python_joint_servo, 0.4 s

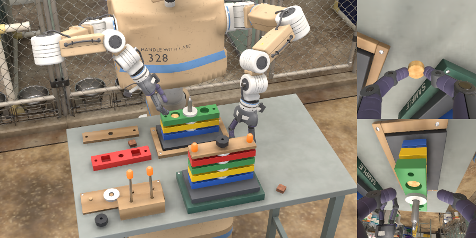R joints 116 37 -90 136 -58 9 25, 307 -78 1003, 13 51 -85, -99 14 -6, 57, tips 0 -37 136, 0 37 137. L joints 116 19 -117 93 -57 18 17, 456 139 915, 11 -18 -98, 87 50 0, 20, tips 0 18 146, 0 -19 146. Torso joints 446. Base. Camera 1748 -357 2168, -75 17 -64, 23 97 -1
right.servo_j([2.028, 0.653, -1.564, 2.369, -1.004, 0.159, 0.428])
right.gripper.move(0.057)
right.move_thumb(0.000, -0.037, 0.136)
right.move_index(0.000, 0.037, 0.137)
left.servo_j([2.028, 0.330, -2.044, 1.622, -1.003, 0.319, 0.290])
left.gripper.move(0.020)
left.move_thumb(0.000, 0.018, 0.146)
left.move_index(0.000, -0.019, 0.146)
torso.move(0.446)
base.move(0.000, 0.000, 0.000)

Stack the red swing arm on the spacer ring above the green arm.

right.servo_j([1.924, 0.918, -1.682, 2.229, -1.013, 0.280, -0.077])
right.gripper.move(0.058)
right.move_thumb(0.000, -0.038, 0.137)
left.servo_j([2.169, 0.323, -1.905, 1.808, -1.097, 0.384, 0.499])
left.gripper.move(0.005)
left.move_thumb(0.000, 0.009, 0.143)
left.move_index(0.000, -0.006, 0.142)
